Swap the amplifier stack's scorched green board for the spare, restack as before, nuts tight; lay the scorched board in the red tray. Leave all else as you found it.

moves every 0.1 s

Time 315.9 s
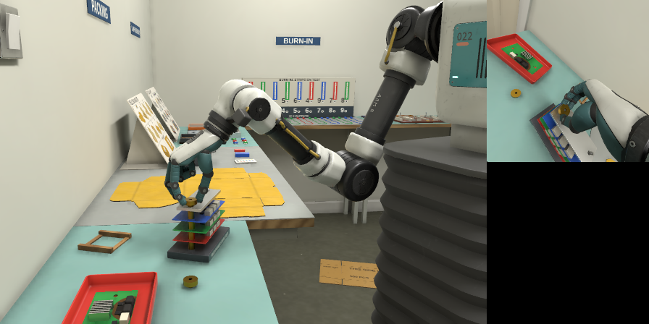C512 R475563454500600499401500485017t514531624i524564625m506562625r490541557l479540552e563558477

R500499498501557500500r500502499l500501499
R500499498501559499500
R500499498501558499500
R500499498501559499500t506528489
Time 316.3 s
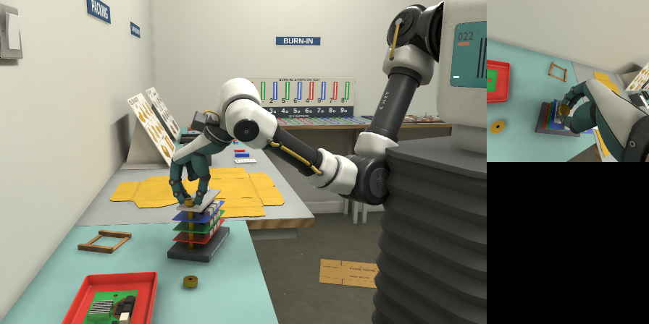C512 R475563454500600499418500558017t514531624i524563625m506562625r490543556l478541551e563553459

R499499498501558499500
R499498499501543500500
R500498499501522500500
Rt508529488i497486495
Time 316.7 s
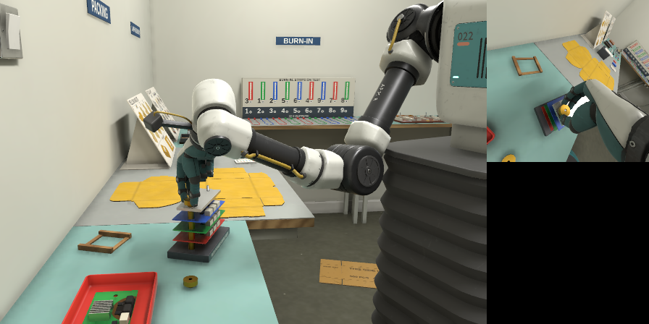C512 R475563454499600500463499593017t513531624i524563625m506562625r490543556l478541551e555547453

R500498500
hold
Rt505519494i498490497m499493497
R499498499500498499500t501505499i500498499m500498499
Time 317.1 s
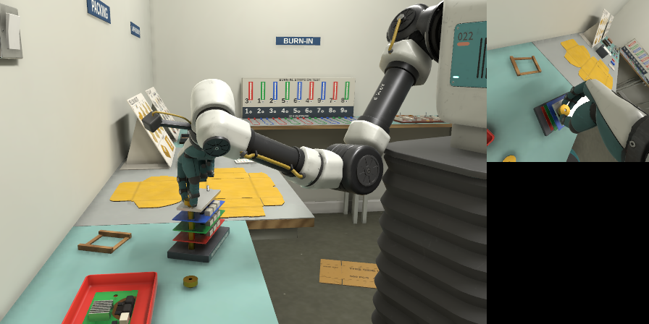C512 R475563454499600500464499593017t515530624i524563625m506562625r490543556l478541551e555547452

R500498499500490499500t499499500i500501500m500502500
R500499499499472499500t500497500i500503500m501504500
R501499499499454499500t500494499i500507500m500507500r500499501l500500501
R502499500500444500500t501492500i500508500m500509500r500498504l500499503
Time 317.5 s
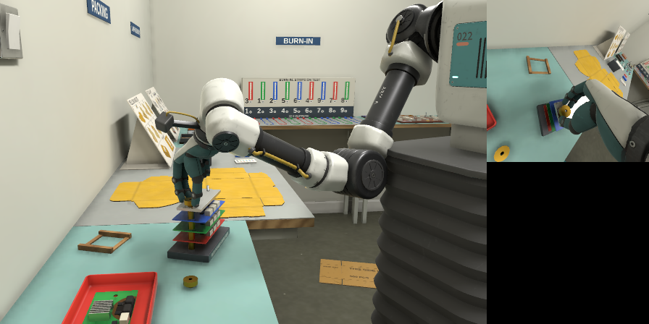C512 R475563454500600499437501577026t514526624i524567625m506566625r490543556l478541551e559550455

R502498500500441501500t501495500i500505500r500499503l501497504
R502498500500442501500m500503500r500499506l501498505
R501498500500442500500r500499505l500499503
R501499500500444500500r500500504l500500502
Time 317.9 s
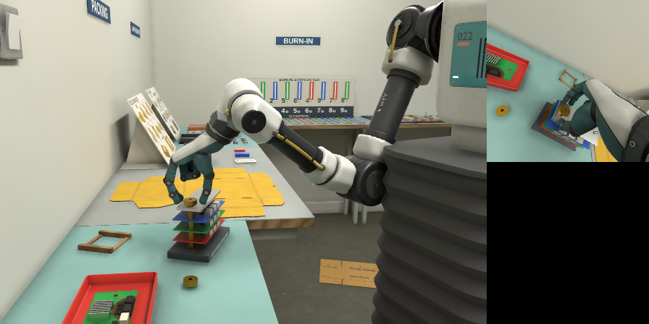C512 R475563454500600500401500512036t515521624i524572625m506573625r490541563l478539556e564557469

R501498499500444500500r500500502l500500502
R501499499500445500500t500501500r500500502
R501498499500445500500l501500502
R501499500500444499500
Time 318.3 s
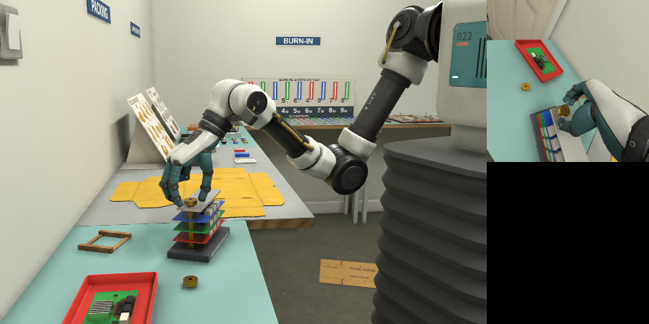C512 R475563454499600501419500441036t515522624i524572625m506573625r490541565l478539558e558555492

R501499500499443499500
R501499501499442499500
R501498500499442499500
R500497500500442499500
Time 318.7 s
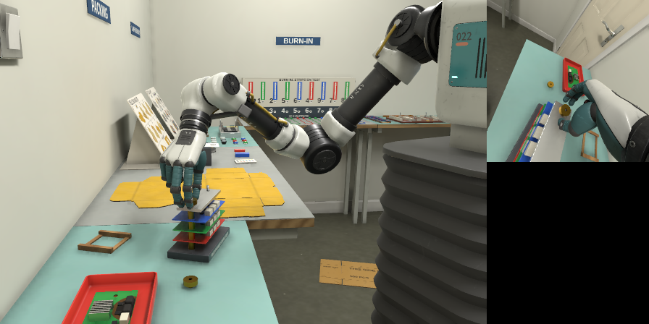C512 R475563454499600501482500402036t515522624i524572625m506573625r490541566l479539559e545546503

R500497499500446499500
R501498499499463499500
hold
R502498501500497500500
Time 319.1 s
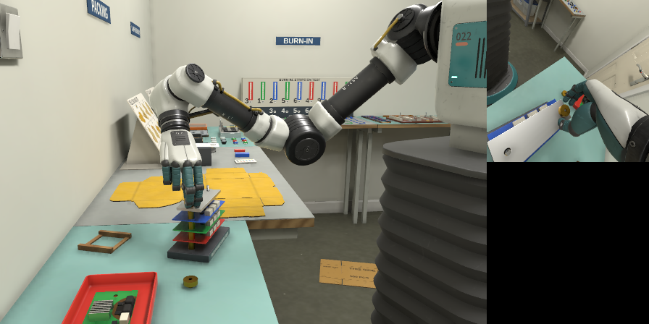C512 R475563454500600500533500406035t515522624i524572625m506573625r490541566l479539559e536539495

hold
hold
Rt500511500i500489500m500489500
hold
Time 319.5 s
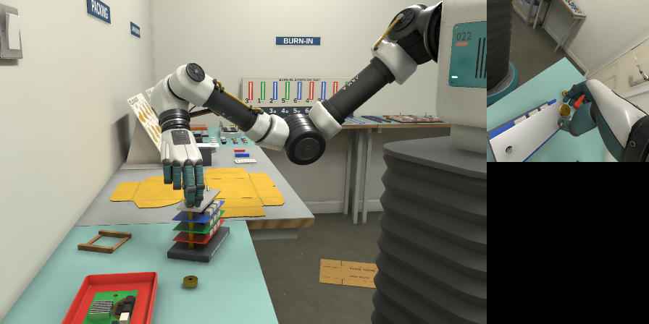C512 R475563454500600500533500406030t515524624i524570625m506570625r490541566l479539559e536539495

Rt500504500i500495500m500496500
Rt501507498i499497499m500499499
Rt502519494i498492497m500494497r500500497l500501498
Rt503529488i498486494m499488494l501500497
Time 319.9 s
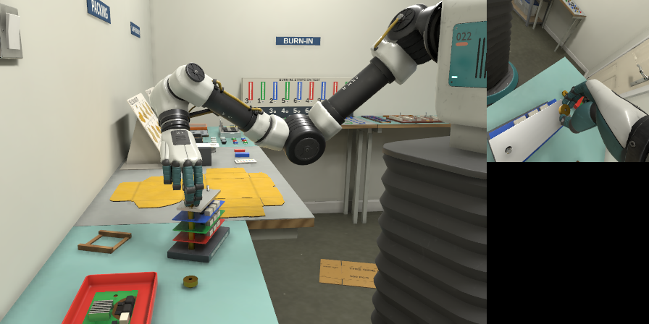C512 R475563454500600500533500406018t515531624i523565625m506564624r490541564l479539558e536539495

R501499499500512500500t503527489i498486495r500500497l501500497
R502499499501532500500t504527489i498484495m499487495r500500497l501500498
R502498499500548500500m500488496l500500498
R502498499500555501500t504527489r500500497l500500498
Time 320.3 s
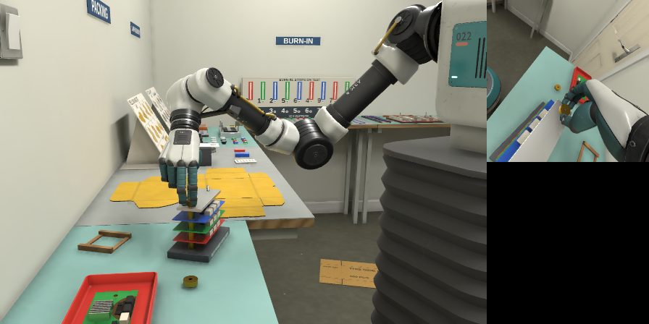C512 R475563454500600500490500400017t514532624i524564625m506563624r490541561l479539555e542543501

R502499499500557501500l500500498
R502499499500557501500r500501497l500501498
R501499498500555500500
R501499498500555500500
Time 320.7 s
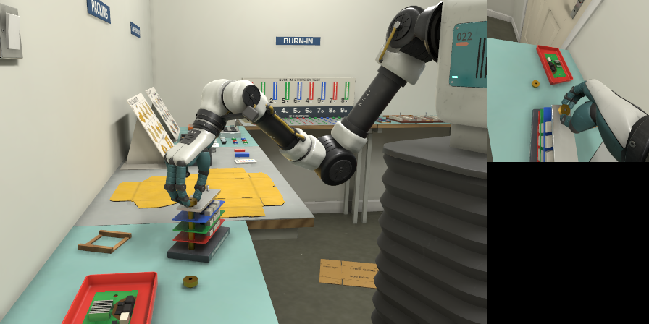C512 R475563454500600500425500434017t514531624i524564625m506563624r490541558l479540552e555553498

R500499498500554500500r499501498l500501499
R500499499500555500500
R500499499501554500500
R500499499501556499500
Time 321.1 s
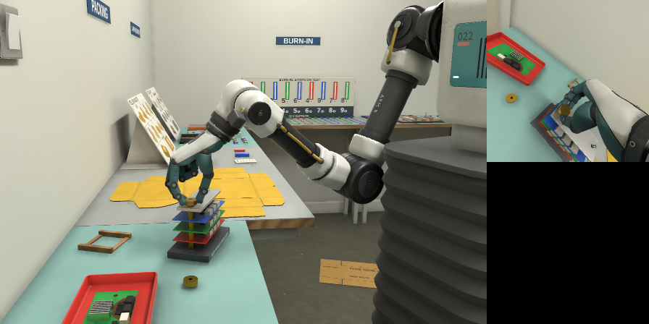C512 R475563454499600499400499500017t513531624i524563625m506563624r490542556l478541552e564558476

R500499499501556499500t506528488r500501499l500501499
R500499499501557499500
R500498499502549500500
R500498499502530500500t508529488
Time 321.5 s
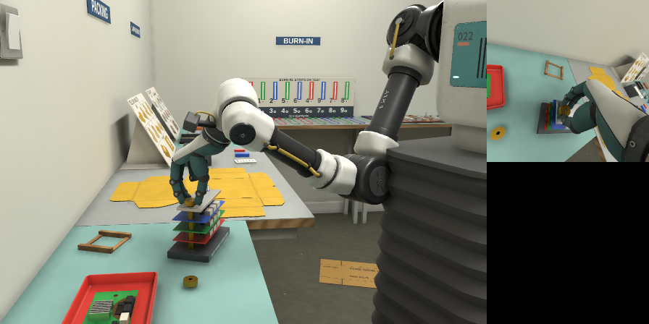C512 R475563454499600500422500563017t511531623i524562625m506563624r490543556l478542551e563553458

hold
hold
Rt511530488
Rt510526491i498489496m499490496
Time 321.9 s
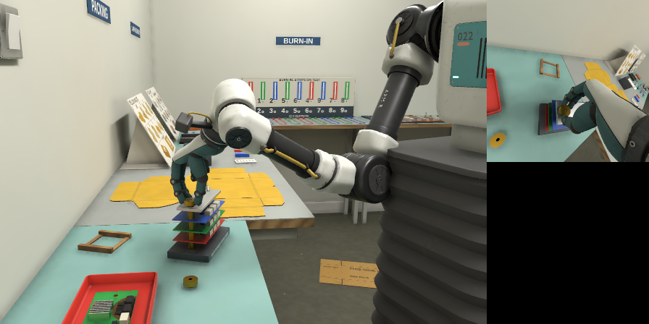C512 R475563454499600500425499567017t511531624i524562625m506563624r490543556l478542551e562552456

Rt504511497i499495498m500496498
R500498500500500499500t499499500i500501500m500501500
Rt499498500i500503500m500503500
Rt500496500i500505500m500505500
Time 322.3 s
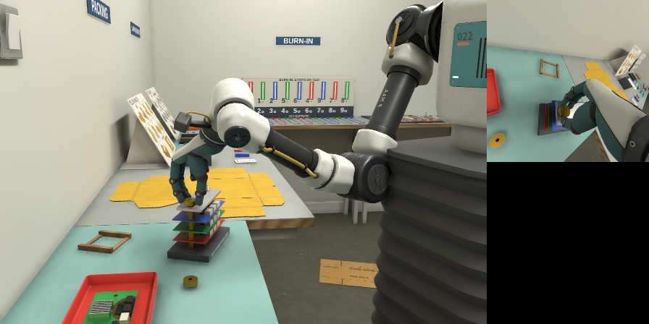C512 R475563454500600500426500567022t510527624i524564625m506565624r490543556l478542551e562552457

Rt502491499i500509500m500509500r500499504l501498503
Rt504491500m500507501r500499503l500499503
Rt504495501r500498506l501498506
Rt502499501i499502501r500499504l500499504
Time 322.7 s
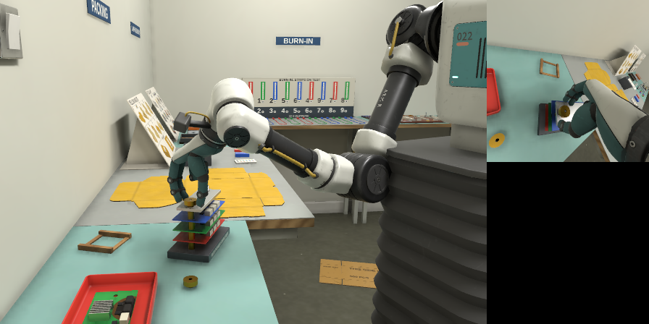C512 R475563454500600500426500567039t514519624i524572625m506573625r490541561l478540556e561552457

Rt501501500l500500503
R502497499r500500502l500500502
R502491499r500500502
R501484499r500500502
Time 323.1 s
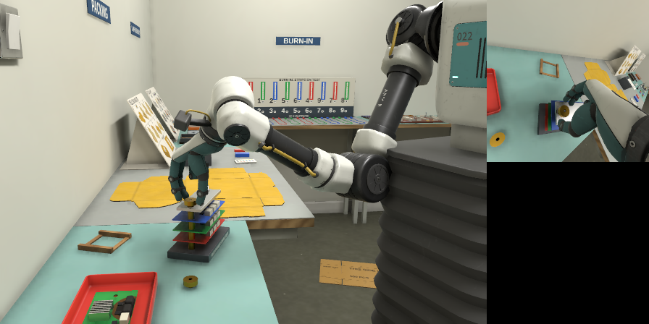C512 R475561454500600500426500567038t515520624i523573626m506573625r490541564l478540558e561552456

R501481497500496500500r500500502l501500501
R502485493500490500500
R502490491500484500500
R502495491500482500500
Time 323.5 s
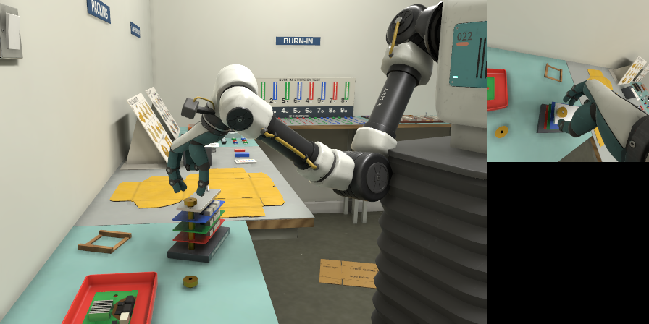C512 R475556452500600500417500555038t515520624i523573626m506573625r490541565l479540559e561551455

R502498492500480500500l500499501
R502499491500480501500
R502499492500480501500
R502498491500480500500r500500501
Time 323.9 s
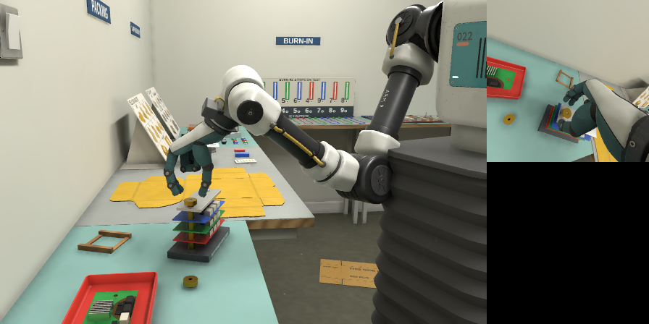C512 R476557448500600500405500531038t515520624i523573626m506573625r490541566l478539560e563552456

R502498492500479500500
R502498491500479500500
R502499492500479500500
R502499491500480500500
